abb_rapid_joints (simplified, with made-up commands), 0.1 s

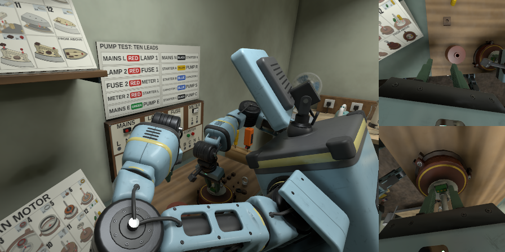R joints 134 -5 -107 93 -74 92 2, 399 26 107, 1 -35 -94, 100 2 0, 33. L joints 149 68 -96 125 -77 92 42, 425 296 260, 24 -7 -97, -26 -97 0, 45. Torso joints 396. Base. Camera -31 664 651, 63 -70 -33, -74 -67 1
T_ROB_R: MoveAbsJ [133.5,-4.5,-106.6,93.5,-73.9,92.2,1.8], v10, fine, tool0;
T_ROB_R: g_MoveTo 32.8;
T_ROB_L: MoveAbsJ [148.9,68.2,-95.7,125.0,-76.8,91.5,42.5], v10, fine, tool0;
T_ROB_L: g_MoveTo 45.4;
Set_torso [396.4];
Set_base [0.0,0.0,0.0];

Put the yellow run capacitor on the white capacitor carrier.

T_ROB_R: MoveAbsJ [133.8,-4.6,-106.2,93.3,-73.5,92.5,1.7], v20, fine, tool0;
T_ROB_R: g_MoveTo 39.8;
